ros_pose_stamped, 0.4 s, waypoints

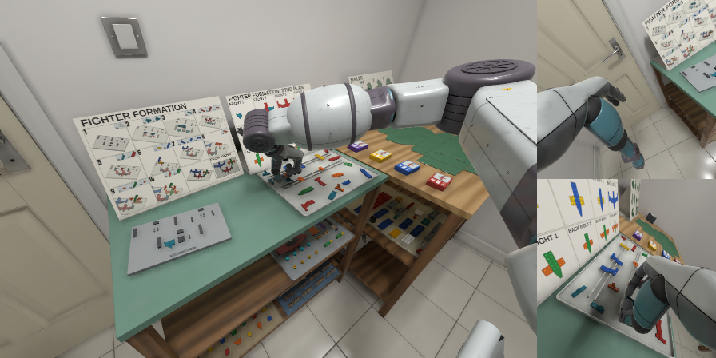R 695 -425 33, 1 -5 -100, 3 -100 5, 1, tips 24 43 134, 27 73 135, 9 54 81. L 541 345 244, 0 0 -100, -100 0 0, 119, tips 22 14 152, 30 -130 154, 6 -130 154. Base. Head -34 36. Camera 250 -49 450, 68 -45 -58, -55 -83 0
right_pose: {position: {x: 0.6948, y: -0.4250, z: 0.0331}, orientation: {x: 1.000, y: 0.014, z: 0.003, w: 0.026}}
right_gripper: {position: 0.0005}
right_thumb: {thumb_x: 0.0243, thumb_y: 0.0425, thumb_z: 0.1335}
right_index: {index_x: 0.0273, index_y: 0.0729, index_z: 0.1354}
right_middle: {middle_x: 0.0088, middle_y: 0.0539, middle_z: 0.0811}
left_pose: {position: {x: 0.5410, y: 0.3454, z: 0.2438}, orientation: {x: 0.707, y: -0.707, z: 0.000, w: 0.000}}
left_gripper: {position: 0.1190}
left_thumb: {thumb_x: 0.0216, thumb_y: 0.0136, thumb_z: 0.1519}
left_index: {index_x: 0.0299, index_y: -0.1296, index_z: 0.1536}
left_middle: {middle_x: 0.0058, middle_y: -0.1301, middle_z: 0.1545}
base: {forward: 0.0000, left: 0.0000, turn_left: 0.000}
head: {pan: -0.587, tilt: 0.623}

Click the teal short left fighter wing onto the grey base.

right_pose: {position: {x: 0.6868, y: -0.3580, z: 0.0727}, orientation: {x: 0.992, y: 0.121, z: 0.003, w: 0.023}}
right_gripper: {position: 0.0000}
right_thumb: {thumb_x: 0.0249, thumb_y: 0.0474, thumb_z: 0.1315}
right_index: {index_x: 0.0280, index_y: 0.0696, index_z: 0.1337}
right_middle: {middle_x: 0.0088, middle_y: 0.0551, middle_z: 0.0795}
left_pose: {position: {x: 0.5407, y: 0.3454, z: 0.2439}, orientation: {x: 0.707, y: -0.707, z: 0.000, w: 0.001}}
base: {forward: 0.0000, left: -0.0002, turn_left: 0.000}
head: {pan: -0.585, tilt: 0.624}
